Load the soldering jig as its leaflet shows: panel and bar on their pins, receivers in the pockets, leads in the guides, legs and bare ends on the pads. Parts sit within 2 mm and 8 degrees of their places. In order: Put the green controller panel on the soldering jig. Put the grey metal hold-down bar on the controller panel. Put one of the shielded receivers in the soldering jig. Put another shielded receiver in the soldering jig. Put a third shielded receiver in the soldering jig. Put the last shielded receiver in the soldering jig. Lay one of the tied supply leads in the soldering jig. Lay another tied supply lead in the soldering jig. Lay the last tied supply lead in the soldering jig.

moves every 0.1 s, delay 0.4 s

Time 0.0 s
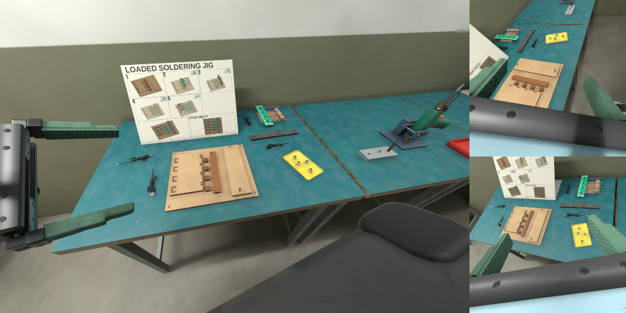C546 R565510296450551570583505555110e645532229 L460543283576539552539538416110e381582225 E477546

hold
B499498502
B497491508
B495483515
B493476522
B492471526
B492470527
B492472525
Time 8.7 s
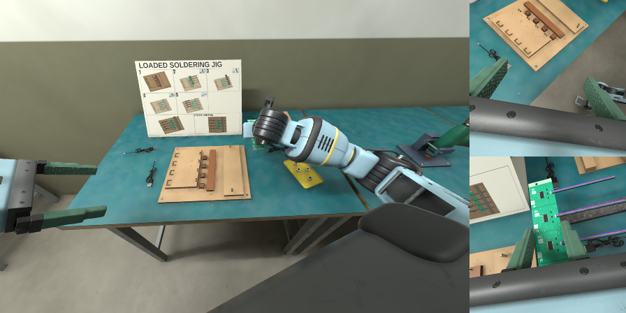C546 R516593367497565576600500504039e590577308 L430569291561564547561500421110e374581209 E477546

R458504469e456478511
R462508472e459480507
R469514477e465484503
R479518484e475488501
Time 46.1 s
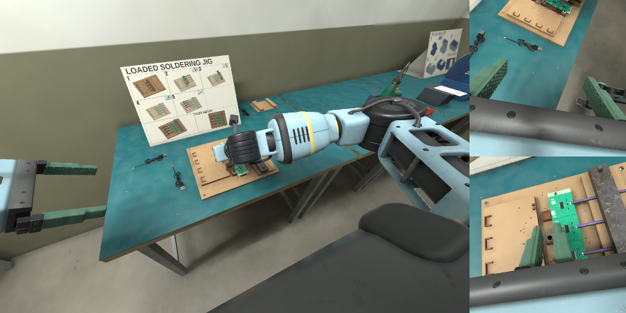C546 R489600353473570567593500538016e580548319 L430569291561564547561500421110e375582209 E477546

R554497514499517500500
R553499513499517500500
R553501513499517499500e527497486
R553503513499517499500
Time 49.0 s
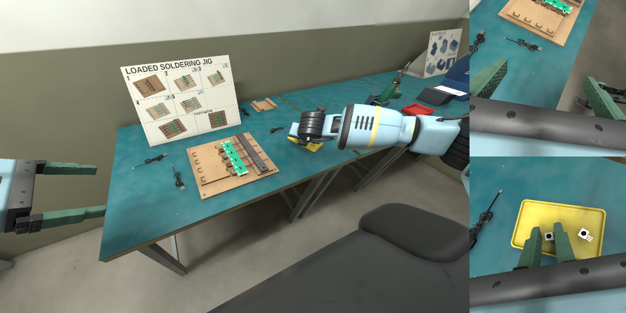C546 R572608379529573562590500457019e616548301 L430569291561564547561500421110e374582209 E477546

hold
R499498500
R499488500
R498479499500498500500e503490498
R492479495500492500500
R484484492500486500500
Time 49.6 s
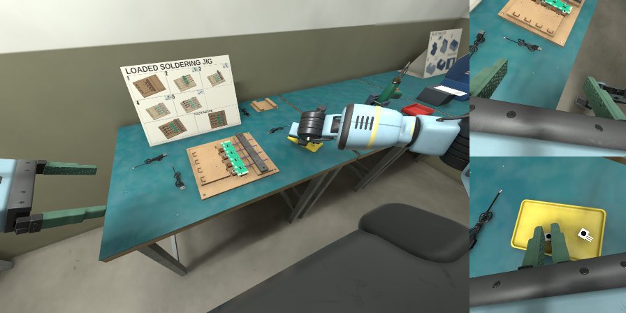C546 R572608379530573562590500457011e616548301 L430569291561564547561500421110e374582209 E477546

R480489490500483500500
R478493490500481500500
R478495490499480500500
R478495490499481500500
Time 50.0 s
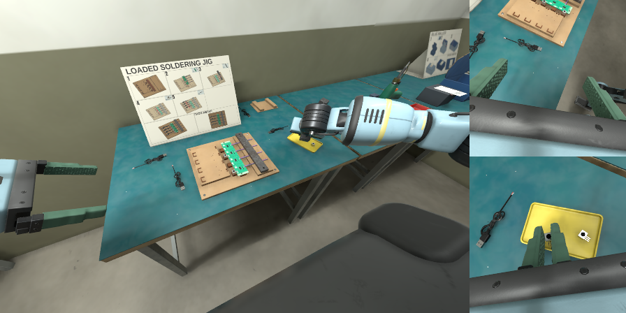C546 R569601378524573564593500465011e617545300 L430569291561564547561500421110e375582209 E477546

R478495490500481501500
R478495489500481501500
R478495489500481500500
R478495490500481500500
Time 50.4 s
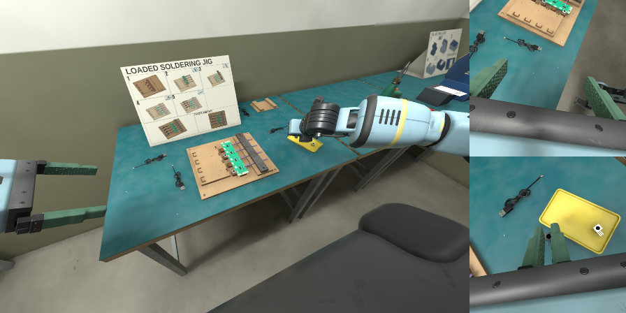C546 R560597374506573568600499492011e621544297 L430569291561564547561500421110e375582209 E477546

R478496490500481500500
R479496490500481500500
R479497489500481501500e502496498
R478497489500481501500
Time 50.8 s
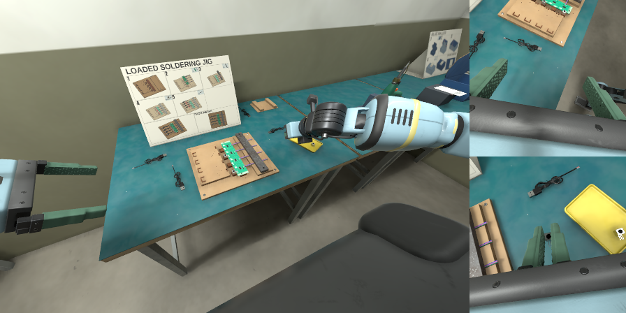C546 R550595369486573567598499521011e623544294 L430569291561564547561500421110e374582209 E477546

R478497490500481500500
R478498490500481500500
R478498489500481500500
R478499489500481500500
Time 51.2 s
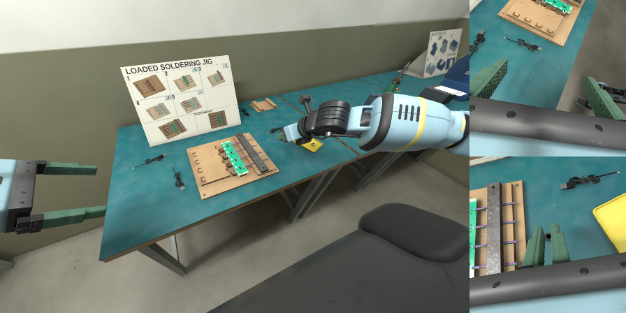C546 R540593364468573560588500548011e624543293 L430569291561564547561500421110e374582209 E477546

R478499490500481500500
R478500490499481500500
R478500490499481500500
R479501489500481500500e491496509
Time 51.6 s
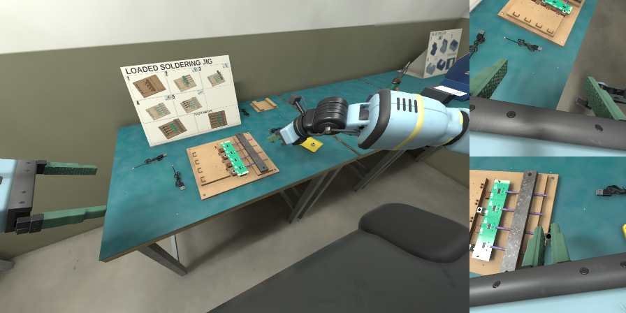C546 R531592360452573549571499571011e623543294 L430569291561564547561500421110e374582209 E477546

R479501489500481500500
R478501490500481500500
R478502489500480500500
R479502489500480501500
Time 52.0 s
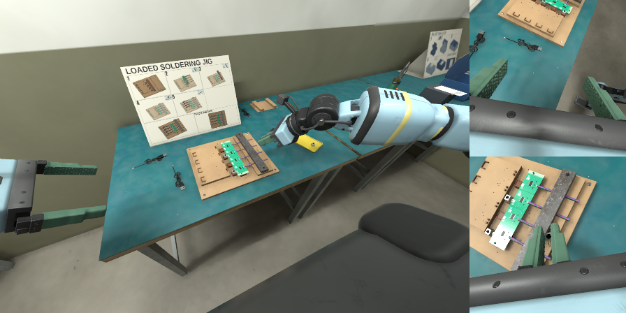C546 R521592355440573533548500588011e620543297 L430569291561564547561500421110e374582209 E477546

R479502489500481500500
R478502490501481500500
R478503490500481500500
R479503490500481500500
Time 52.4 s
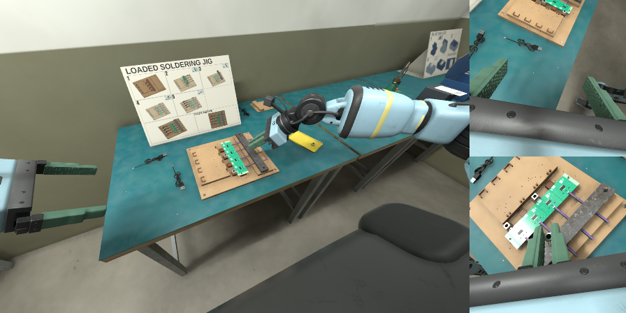C546 R511593351433573514520500598011e614542302 L430569291561564547561500421110e374582209 E477546

R479503490500481500500
R480505490500482500500
R482511491500485500500
R485516493501487500500
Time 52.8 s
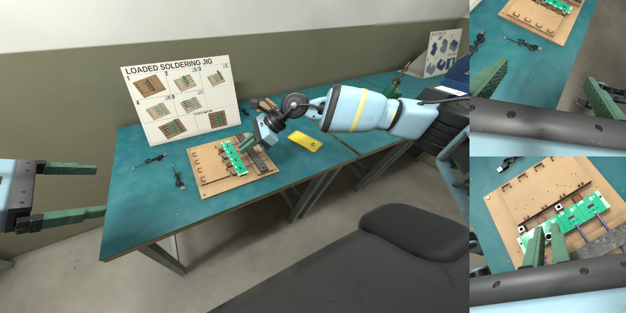C546 R502594346432573494492500600011e606545308 L430569291561564547561500421110e374582209 E477546

R491518496500492500500
R496516499500497500500e493506502
R499510500e497501501
hold
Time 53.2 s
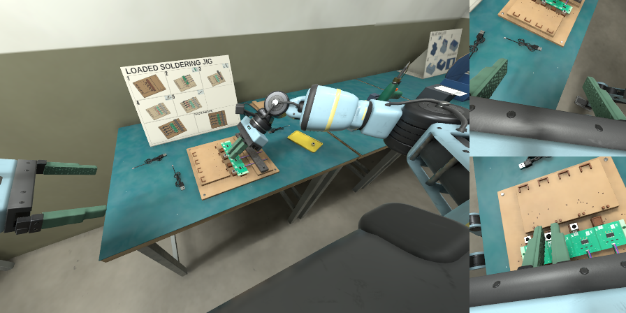C546 R494598342436573478467500594011e595548314 L430569291561564547561500421110e375582209 E477546

hold
hold
R500502500
R500503499
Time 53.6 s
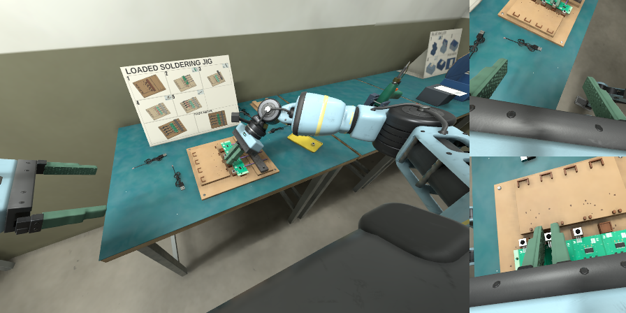C546 R492603342437573475462499592011e591551315 L430569291561564547561500421110e374582209 E477546

R500504499
R500503500
R500502500
R500502500
R500502500
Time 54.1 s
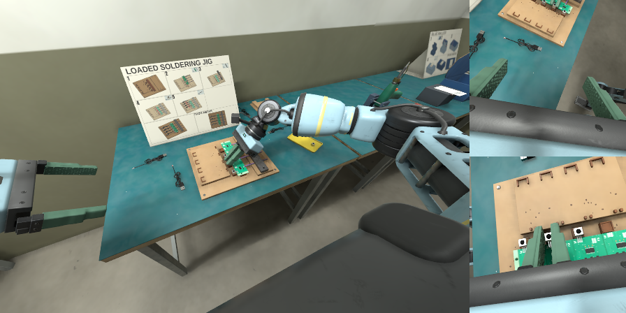C546 R492604341437573475462499592011e591551315 L430569291561564547561500421110e374582209 E477546

R500502500
hold
hold
R500501500500500500510
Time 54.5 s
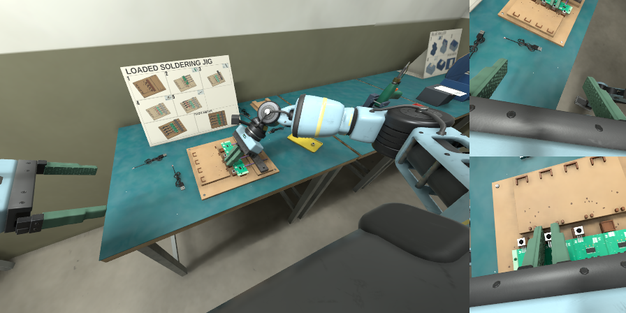C546 R492605341437573475462499593011e591552315 L430569291561564547561500421110e374582209 E477546

R500501500500500500506
hold
hold
R500498500
R501489500
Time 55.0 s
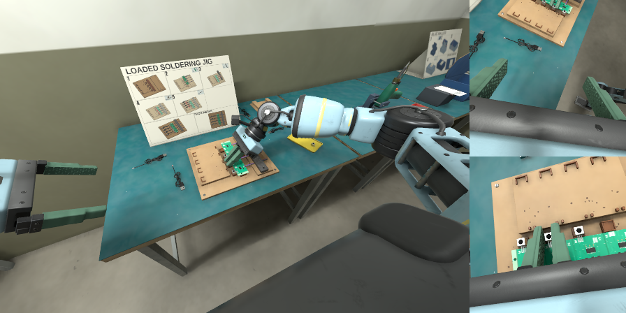C546 R492605341437573475462499592017e591552315 L430569291561564547561500421110e374582209 E477546

R505479502500501500500
R516475505500505500500
R527476508500510501506
R534484508500514501500
R535492508500517500500
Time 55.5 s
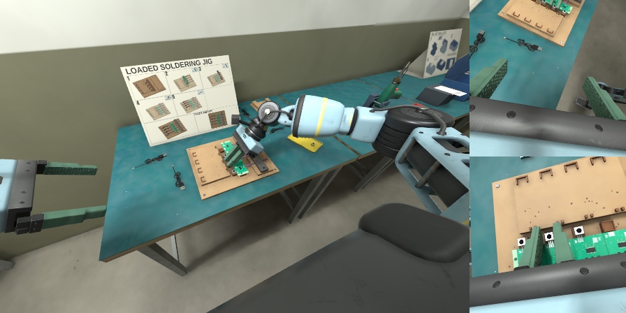C546 R492604341437573475462499593017e591552315 L430569291561564547561500421110e375582209 E477546

R535497508499518500500
R535497508500518501500
R535497508500518501500e531493476
R535497508500518500500
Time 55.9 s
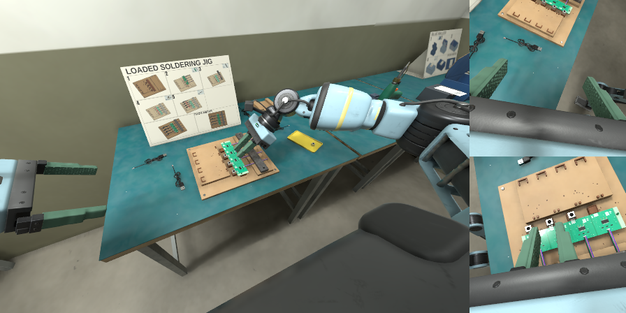C546 R502594344433573484475499597023e602547310 L430569291561564547561500421110e374582209 E477546

R535498508500518500500
R535499507500518501500
R535500507500518501500
R535501508500518500500
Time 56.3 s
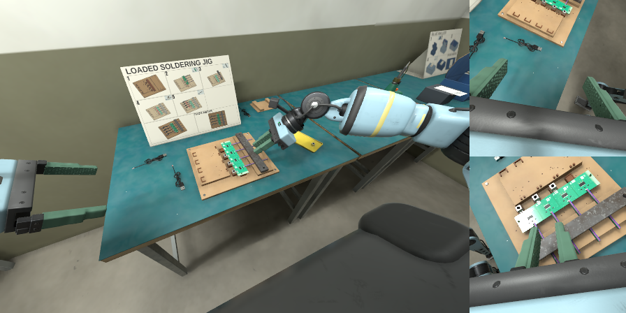C546 R518593348431572503503499600023e617545300 L430569291561564547561500421110e374582209 E477546

R535501508500518500500
R535501508500519500500
R534502508500519501500
R534502508500518501500
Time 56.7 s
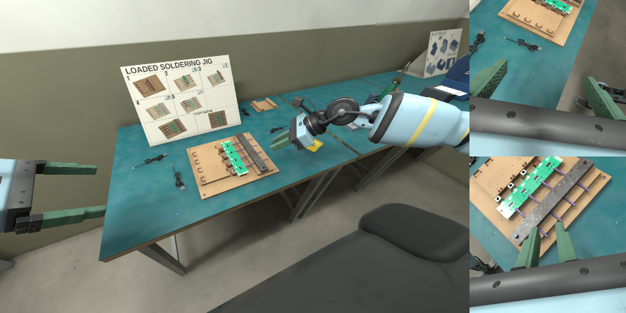C546 R533592351433571522530499595023e628544289 L430569291561564547561500421110e374582209 E477546

R535503508501518500500
R535503508501518500500
R535503508500518500500
R535503508500519500500
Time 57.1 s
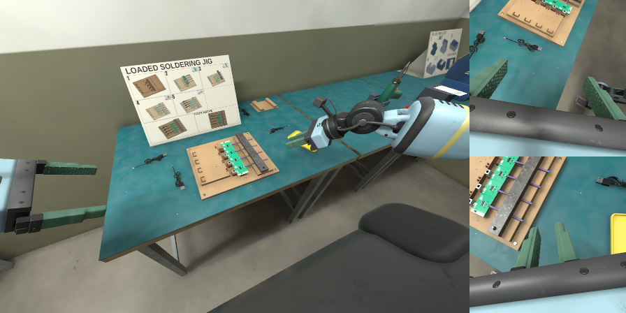C546 R549592354441571539555499583023e635543278 L430569291561564547561500421110e374582209 E477546

R534504508501519500500
R533504507501517500500e505503487 Le500500500
R530504506500515500500
R526503506500514500500
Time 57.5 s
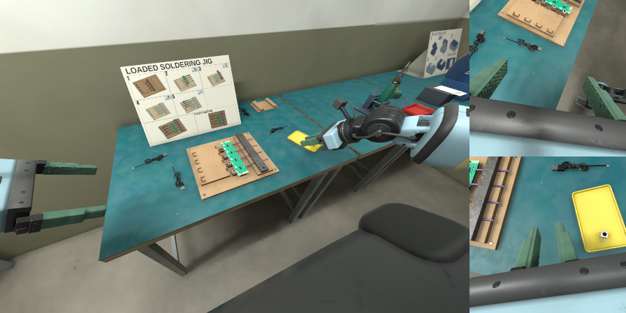C546 R564594358454570554576499565023e639543270 L430569291561564547561500421110e374582209 E477546

R519503504500511500500
R512501503501507500500
R506501502
R502501500500501500500
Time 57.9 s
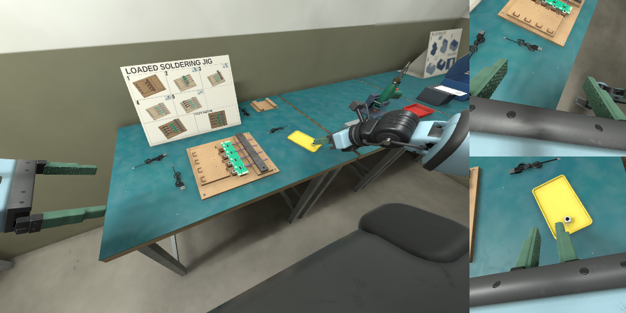C546 R578595361469570565590499544023e641543264 L430569291561564547561500421110e374582209 E477546

hold
R500500500
R500501502500500500496
R497507509500499500500
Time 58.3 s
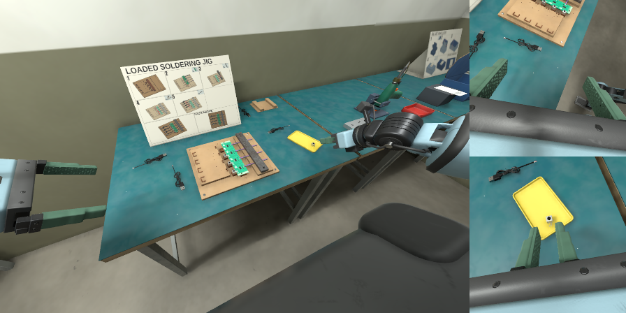C546 R584596362477569568594499533023e641543263 L430569291561564547561500421110e374582209 E477546

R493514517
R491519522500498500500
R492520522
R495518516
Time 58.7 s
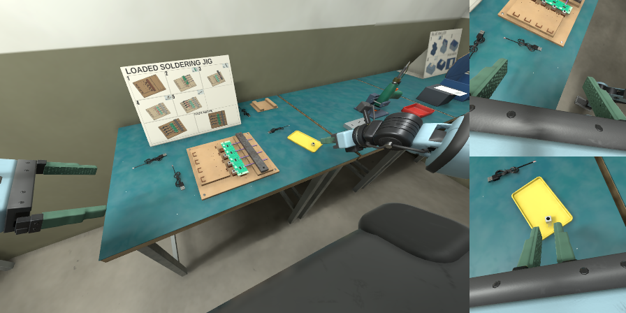C546 R584597363477569568594499533019e641543263 L430569291561564547561500421110e374582209 E477546

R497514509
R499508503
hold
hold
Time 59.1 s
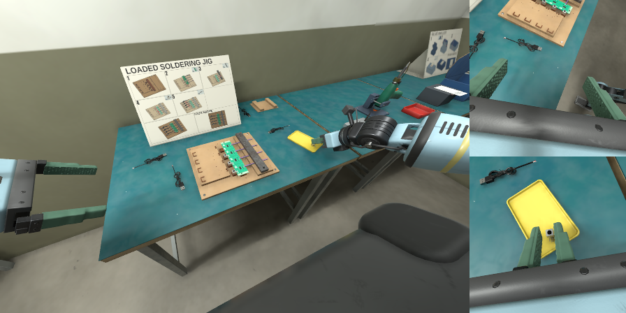C546 R581605371475569568594499535019e638544273 L430569291561564547561500421110e374582209 E477546

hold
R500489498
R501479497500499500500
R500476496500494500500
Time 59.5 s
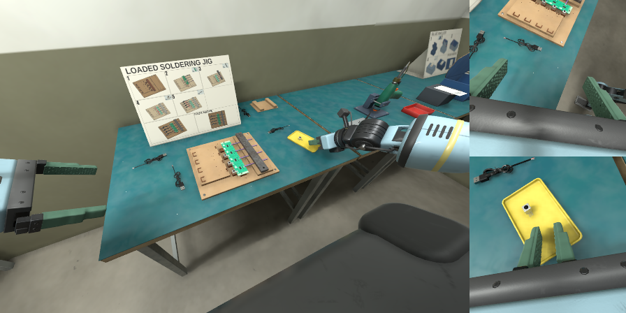C546 R580608373475569568594499535019e636545276 L430569291561564547561500421110e374582209 E477546

R498480497499488500504
R495486501499484500500
R493493504500483500500
R493497505501484500500
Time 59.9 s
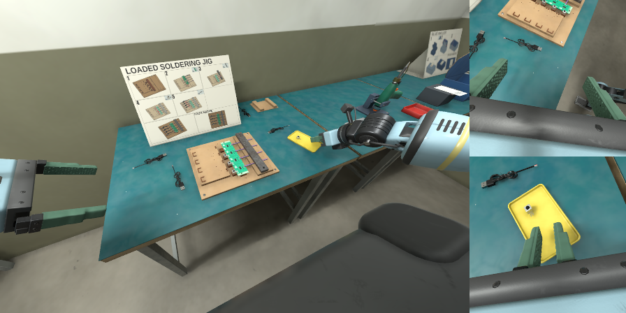C546 R581602372474569567593499537019e637544274 L430569291561564547561500421110e375582209 E477546

R494498505500486500500
R496498504500490500500
R497499502501493500500
hold
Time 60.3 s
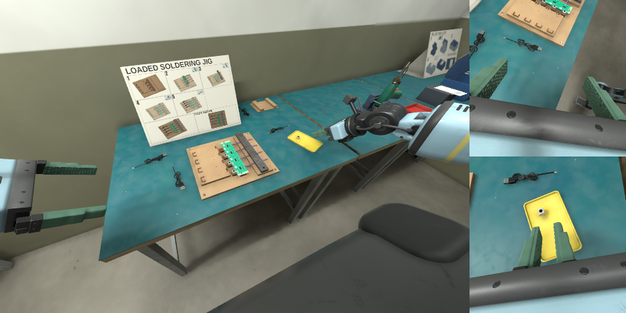C546 R578597373460570559582499557019e637544273 L430569291561564547561500421110e375582209 E477546

R499500500500499500500
hold
hold
R495504505500500500496
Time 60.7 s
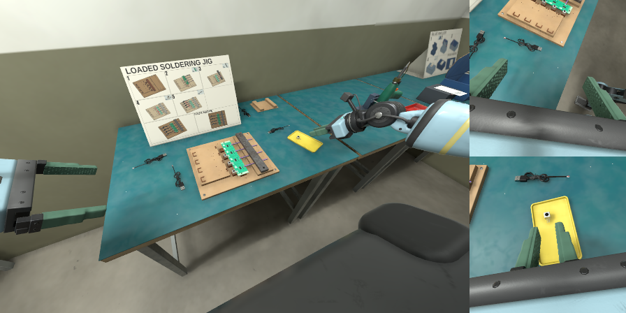C546 R577596374452569554574499567023e636544276 L430569291561564547561500421110e374582209 E477546

R490509511
R485514516
R483516518
R485516515e486501522
R489515511
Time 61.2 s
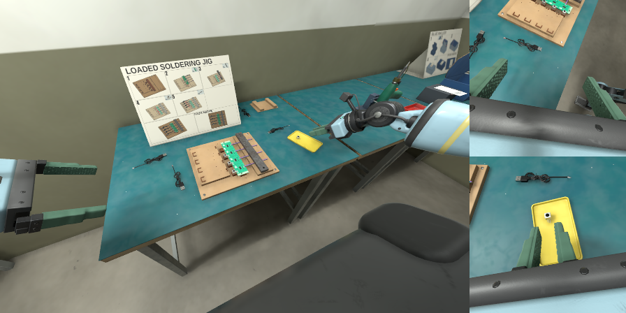C546 R576597375452569554574499568019e635544277 L430569291561564547561500421110e374582209 E477546

R494512508500500500500
R497512504
hold
hold
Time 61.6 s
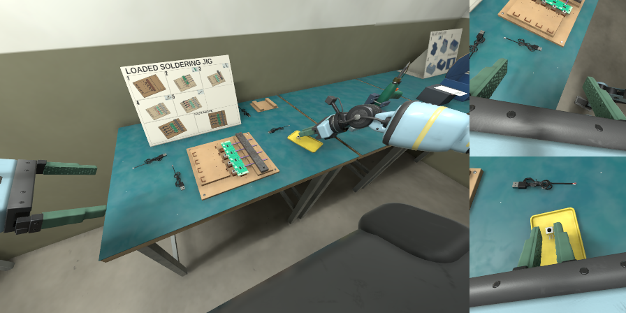C546 R569603382452570553573499568019e630545286 L430569291561564547561500421110e375582209 E477546

R500500500
R500500500
R500500500500500500481
hold
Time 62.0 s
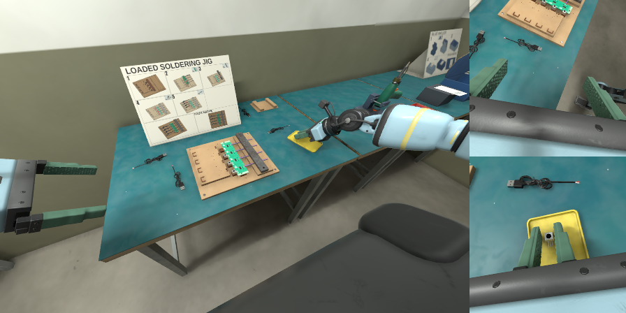C546 R567608384452570553573499568019e627546289 L430569291561564547561500421110e374582209 E477546

hold
hold
hold
hold
R500498500
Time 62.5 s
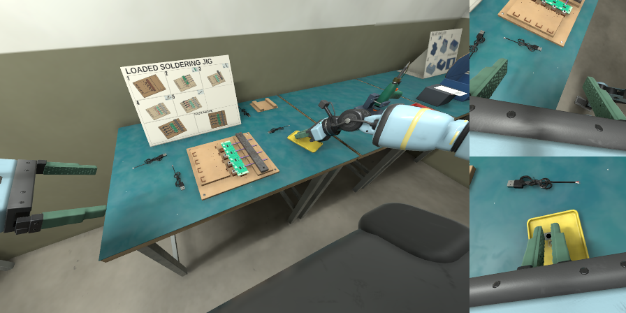C546 R567608384452570553573499568011e627546289 L430569291561564547561500421110e374582209 E477546

R500489500
R497479499500498500500
R483477495500492500500
R467481491500487500500
R458485488500483500500
R456489487500481500500
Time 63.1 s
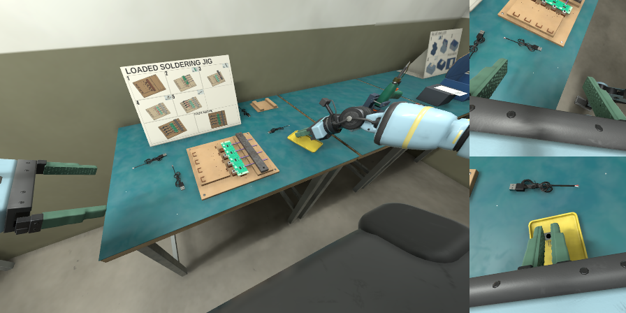C546 R567604384451569553573499568011e628545289 L430569291561564547561500421110e374582209 E477546

R456491487499481500500
R455491487499481500500
R455492487500481500500e480498519
R456495487500481500500e477498520
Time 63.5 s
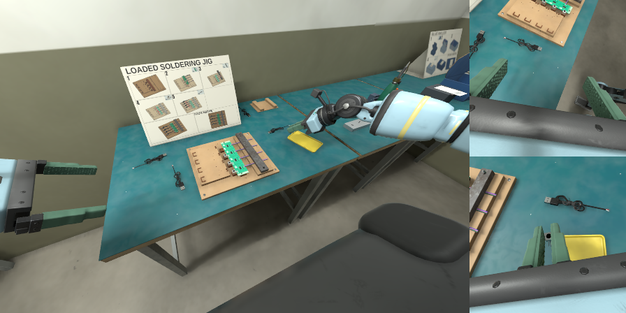C546 R553596380442570542558499582011e626544291 L430569291561564547561500421110e375582209 E477546

R456496488500482500500
R455498487500482500500
R456499487500481501500
R456500488500481500500
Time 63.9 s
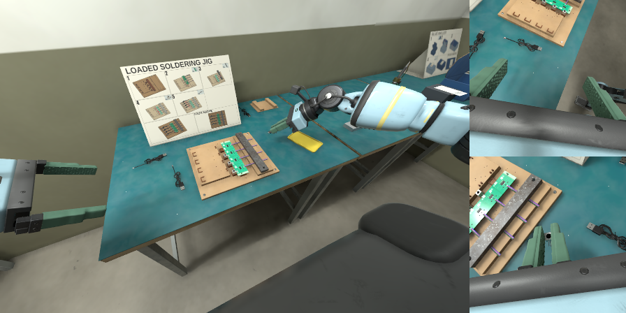C546 R533593374432570523532499595011e618544299 L430569291561564547561500421110e374581209 E477546

R456502488500482500500
R456504488500482500500e460503518
R457506488500482500500
R458506488501482500500
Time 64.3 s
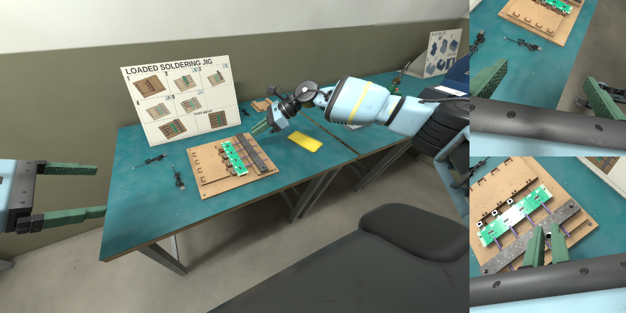C546 R514592369428570503504500600011e606546308 L430569291561564547561500421110e375582209 E477546

R464512490501485500500
R471518492500488500500
R483519495500493500500
R493516498
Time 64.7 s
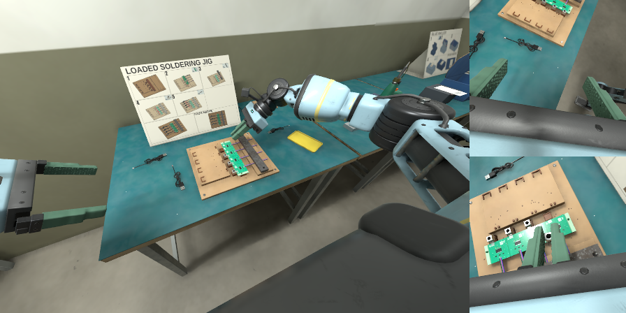C546 R494594364430570483476499597011e588548316 L430569291561564547561500421110e375582209 E477546

R499509500500500500500
hold
hold
hold
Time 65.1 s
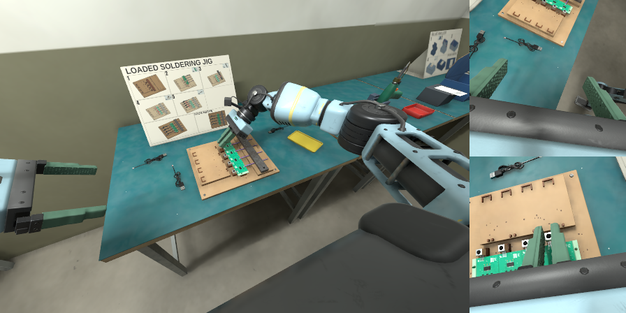C546 R484601361434570473462499592011e573553319 L430569291561564547561500421110e375582209 E477546

R501502501
R501503501
R500503500
R499502500
R500502500
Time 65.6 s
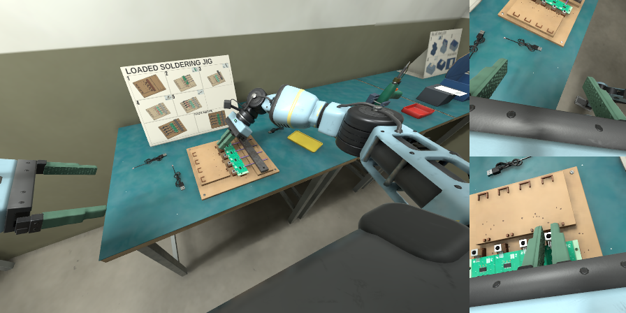C546 R484603361434570473462499592011e572554319 L430569291561564547561500421110e375582209 E477546

R500502500
R500502500
R500502500
hold
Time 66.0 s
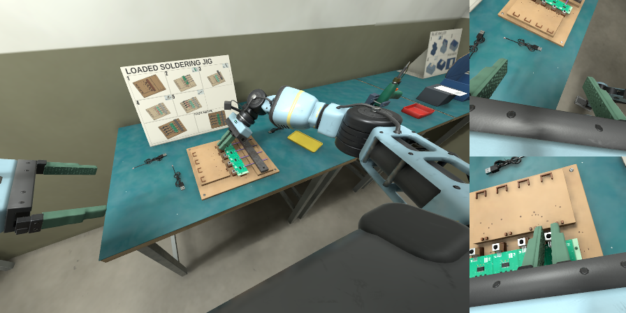C546 R484604361434570473462499592011e572554319 L430569291561564547561500421110e374582209 E477546

hold
hold
R500500500500500500510 L502503504500496500460
R500498500500500500506 L504506508500492500460
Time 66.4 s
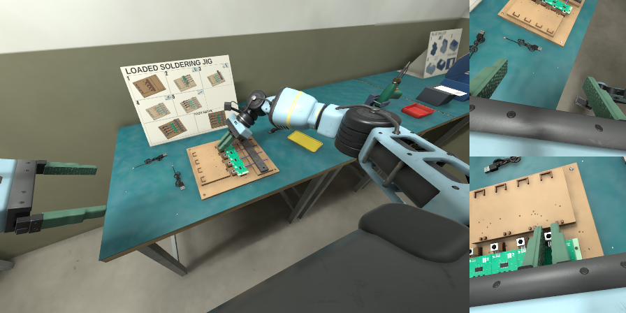C546 R484605361434570473462499592011e572555319 L430569291561564547561500421110e374582209 E477546

R501491500 L507508512499488501460
R503481500 L508510514499485501460
R510471500500501500500 L509511515500484501466
R518465499500504501500 L510512515500483501500
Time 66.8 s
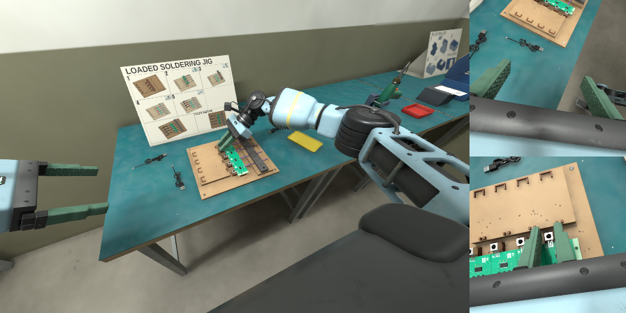C546 R484605361434570473462499592021e572555319 L431570292559564549564500423095e375582209 E477546

R524463494500507502500e540480493 L511512514500482501500
R526465488499509503500e545481489 L512512513499482500500
R527465485498510503500 L512512512499483500500
R526466485499510503500 L512512512499483501500
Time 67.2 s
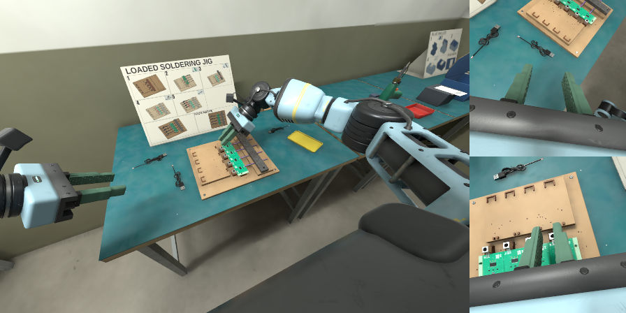C546 R487595361433570474463499593017e575551319 L434574299546565560580500440039e377584212 E477546

R522471487499508502500 L512513511500482501500
R518476490499507502500 L512512510500482501500
R513483493499505502500 L513512508499482501500
R509488495500503501500 L514512508499482500500
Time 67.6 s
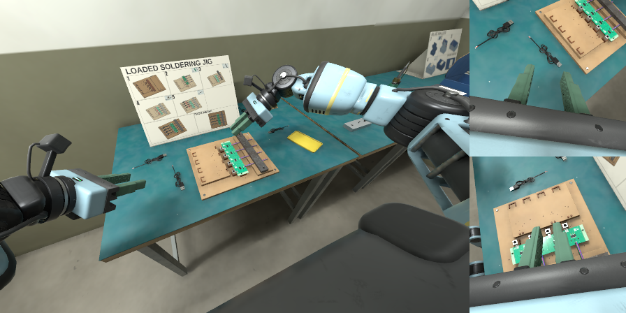C546 R498580356427567484477499597017e593544315 L439580304528566569593500463039e382588218 E477546

R505494497 L514512507499482500500e520503522
L513513506499483500500e515496523
L514512505499483500500e514493523
L515512504499482500500e514488526
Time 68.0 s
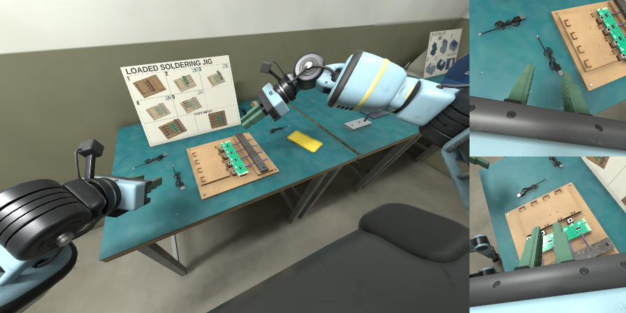C546 R505570352424564490486499599017e606540308 L445585308508567574599500490039e391593227 E477546

L515511503499482500500e510479528
L514512502499483500500e510477528
L512510501500485500500e513482524
L511509500500487500500e515489519
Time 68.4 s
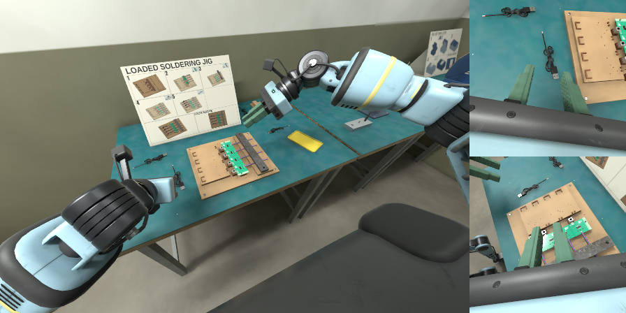C546 R506569351424565491487499599017e607540307 L451590311488569572599499516039e399593237 E477546

L509506500499491500500e512493513
L506504499499494500500e509495509
L503502500e504497504
Le501499501
